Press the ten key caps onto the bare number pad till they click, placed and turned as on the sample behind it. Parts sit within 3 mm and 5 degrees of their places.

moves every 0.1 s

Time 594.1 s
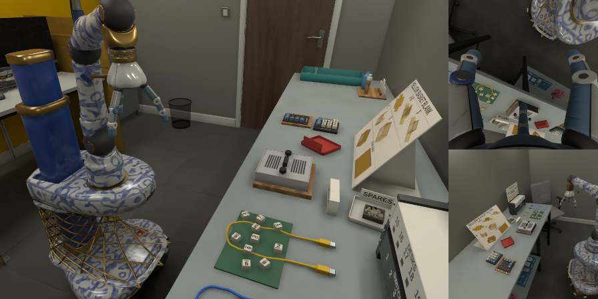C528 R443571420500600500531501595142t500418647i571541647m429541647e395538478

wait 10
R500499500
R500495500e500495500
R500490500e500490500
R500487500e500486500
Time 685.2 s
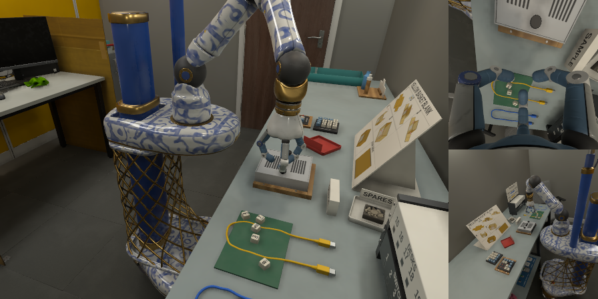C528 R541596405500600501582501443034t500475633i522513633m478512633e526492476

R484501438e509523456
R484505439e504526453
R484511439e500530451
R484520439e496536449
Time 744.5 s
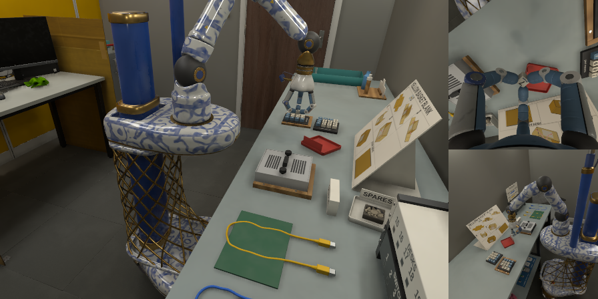C528 R576595506499600499595501532018t500482632i516507632m486508632e512485519

R525500560501465499500
R526500560501465500500
R526502560501466500500i496499498m502498499
R526505559501466500500
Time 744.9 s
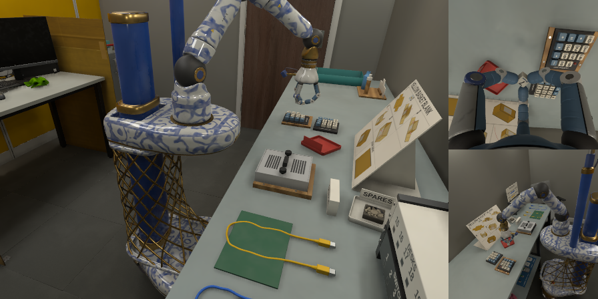C528 R587595534499600499565501576018t500482632i516507632m486508632e518492527

R525512559501466500500e521528521
R524521557501467500500e523534522
R522530551501470499500e524538519
R519536541502476499500e523539515
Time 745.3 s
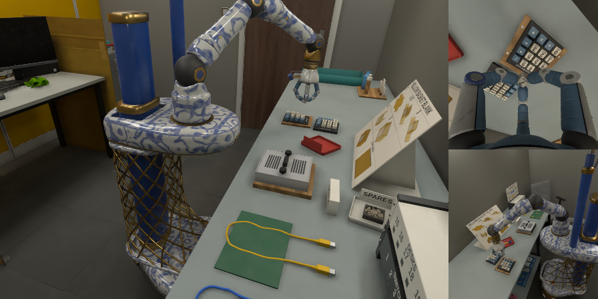C528 R597604559499600498519502598018t500482632i515507632m486508633e528507537

R513535527502484499500
R508530515501490499500
R504521506
R502512501
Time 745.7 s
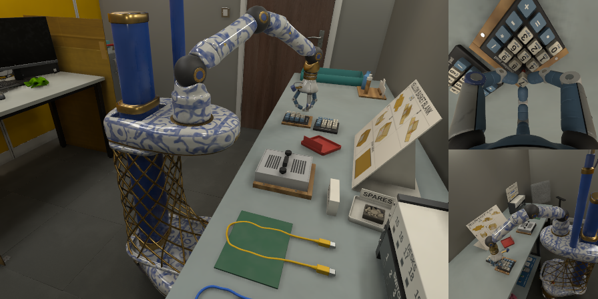C528 R601617568500600499502501600018t500482632i515508632m486508633e533519541

R501505499
R500502499
R500500499500500500500
hold
hold
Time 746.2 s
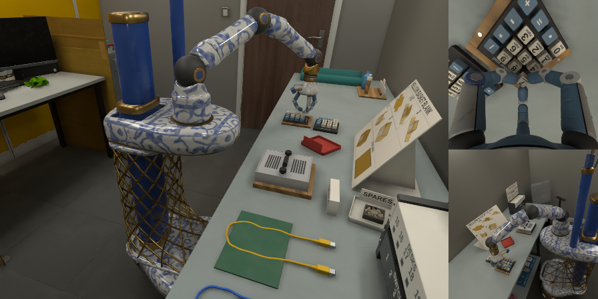C528 R601618568500600499502501600018t500482632i515508632m486508633e534519541

R499504500
R498507500501499500500
R499506500
R500503500
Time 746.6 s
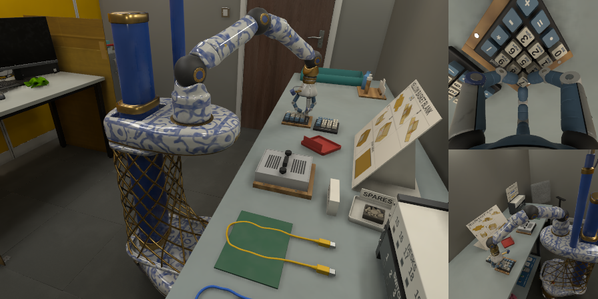C528 R601620568500600500501500600018t500482632i515508632m486508633e534520541

R500502500
hold
hold
hold
Rt500501499i498500499m501499499
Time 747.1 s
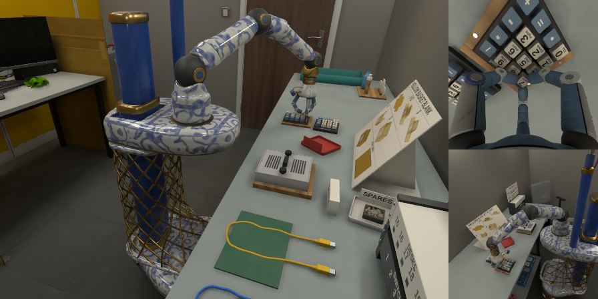C528 R601621568500600500501500600018t500482632i515508632m486508633e534520541

Rt500501500i499500500m501500500
Rt500499500i501500500m499501500
R500500500500499500500t500498500i502501500m498501500
Rt500497500i503501500m498501500
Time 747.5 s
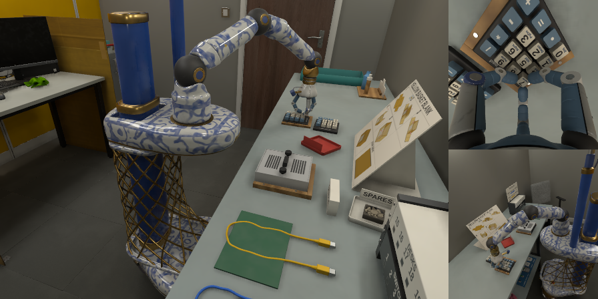C528 R601621568500600500500500600020t500481632i516508632m484509633e534520541

Rt500497500m498501500
Ri502501500
Rt500498500
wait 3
R499496500t500505501i496499501m505498500
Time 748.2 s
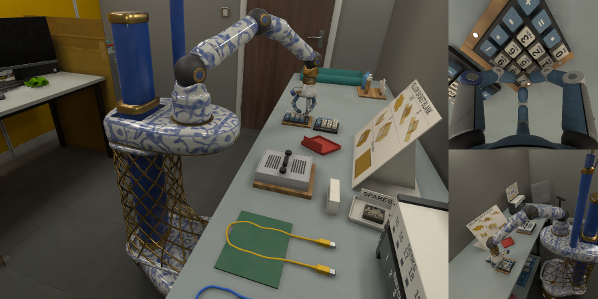C528 R601621568500600500500500600025t500478632i518509632m483509633e534520541

R499494499
R499495499t500505500i495499500
Rt500505500i495498500m505497500
Rt500504500i495497500m505497500
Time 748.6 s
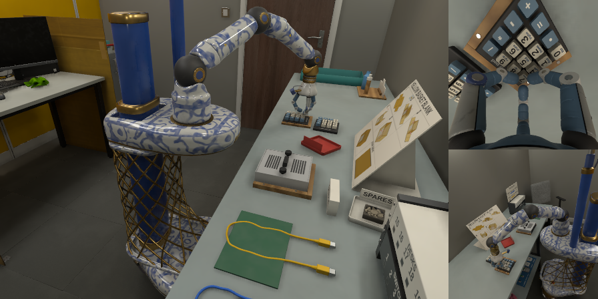C528 R600619568500600500500500600015t500484633i513508633m488507633e534519541

R500501500t500504500i496497500m505497500
R500502500t500504500i495497500m505497500
R500503500t500505500i495497500m505497500
R500502500t500505500i495497500m505497500
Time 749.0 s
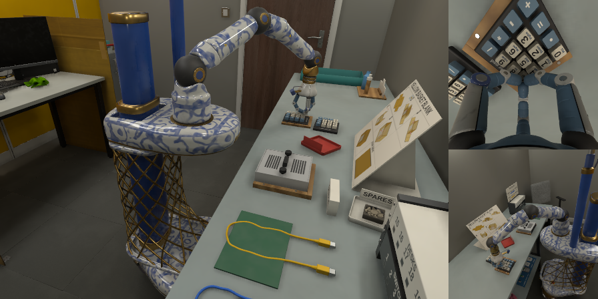C528 R600620568500600500500500600003t500489633i508505633m493504633e534519541

R500501500t500505500i495497499m503498499
R500501500500497500500t500505500i496498499
R500501500500494500500t500503498i495498497m505498497
R500502500500495500500i495497496m506497496
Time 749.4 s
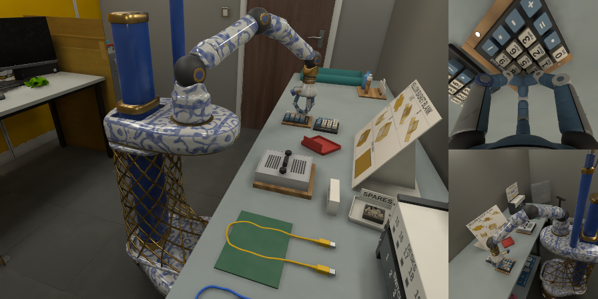C528 R601620568500600500496500600000t500492634i507504634m494503634e534519540

R500503500t500503497
R500506500t500503498
R500509500
R500510500i494498497
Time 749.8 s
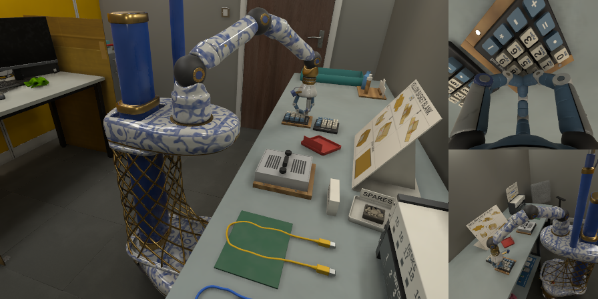C528 R601621568500600500494500600000t500492632i507503633m494502633e535520540

R499511500t500510493i485492489m515493489
Rt500517487i476488478m523488478
Rt500520483i472485471m527486471
hold
hold
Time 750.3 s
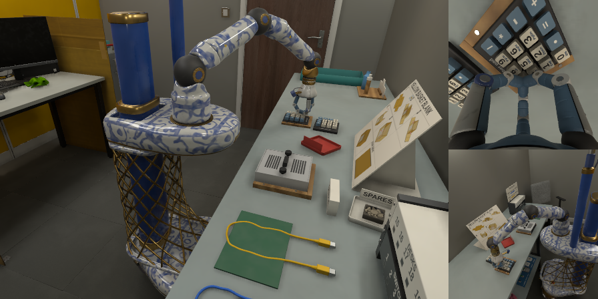C528 R601621568501600501494500600000t500494631i506502631m495502631e535520540

R500504500t500516487i477488477m523487477
R500497500t500502496i493497491m507496491
R500484500t500484501i513508499m487508499
R499469499t500479502i520513501m479513501
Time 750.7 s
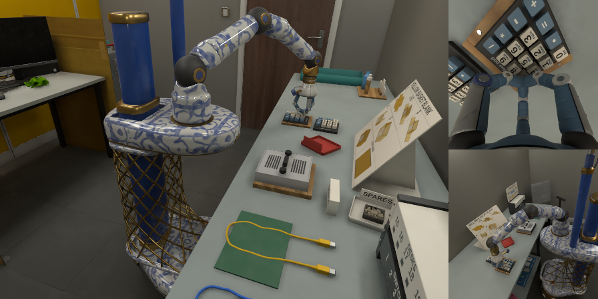C528 R601618568500600500494500600000t500491630i507503630m494503630e534518540

R499464499t500479503e490483499
R499466498499501500500
R499476497
R498486496500502500500m498501500
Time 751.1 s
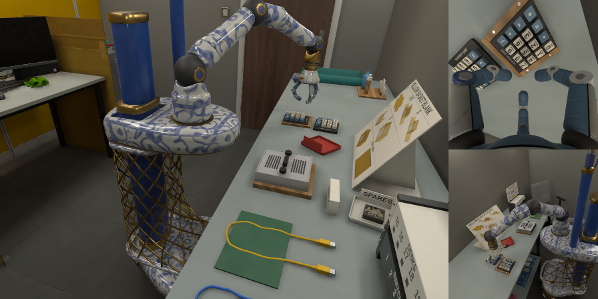C528 R600604567500600499495501600042t500471633i525515633m475515633e530512539

R498493495500503500500i501500500
R498498495
R498500495500502500500
R499500496500502500500
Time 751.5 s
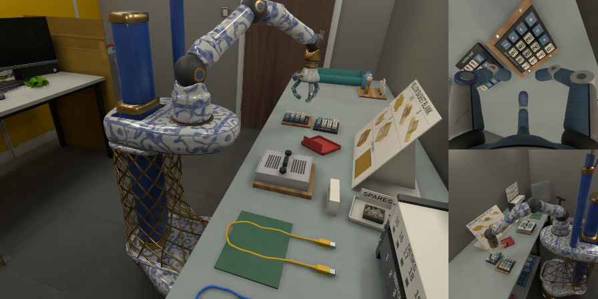C528 R599603565501600500499500600044t500470633i526515633m474515633e529509538

R499500498
R499500499500501501500
R499500499
R500500499500500500500
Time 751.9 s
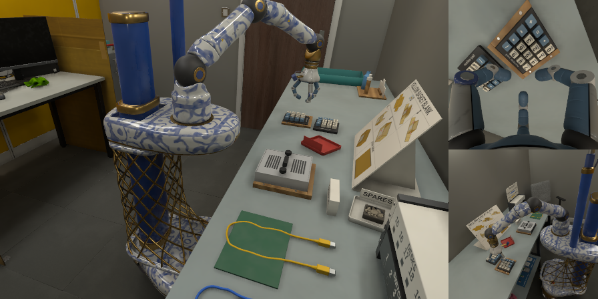C528 R599603564500600500501500600044t500470633i526515633m474515633e529509537

R500500500
hold
hold
hold
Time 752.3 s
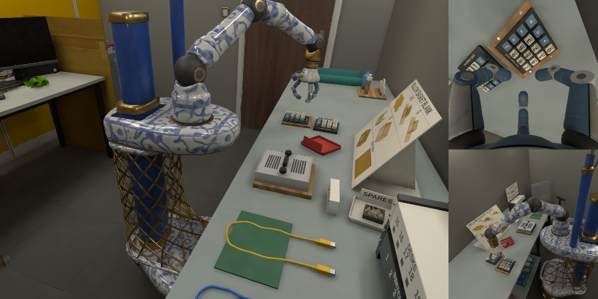C528 R599603564500600500500500600044t500470633i526515633m474515633e529509537

hold
hold
hold
hold
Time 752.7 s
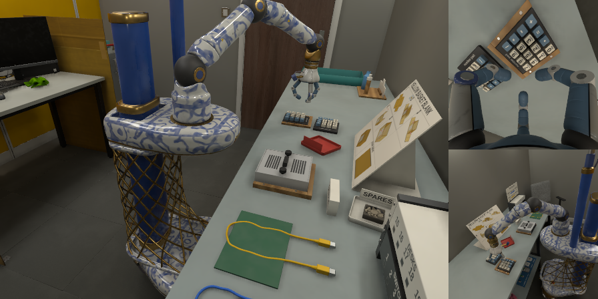C528 R599603564500600500500500600044t500470633i526515633m474515633e529509537

done
